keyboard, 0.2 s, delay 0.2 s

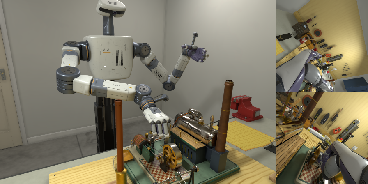R 102 349 582, 16 92 -36, 38 -39 -84, 0, tips 21 44 81, 18 42 122, 6 44 75, -10 40 67, -22 39 60. L 286 25 927, -60 -11 -79, -76 -24 61, 96, tips 15 12 123, 21 -106 124, 4 -106 125, -13 -107 122, -28 -104 102. Camera 462, 0 26 97, 100 0 0

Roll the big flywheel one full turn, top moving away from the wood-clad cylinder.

R> d8 r4 s17 i3 j1
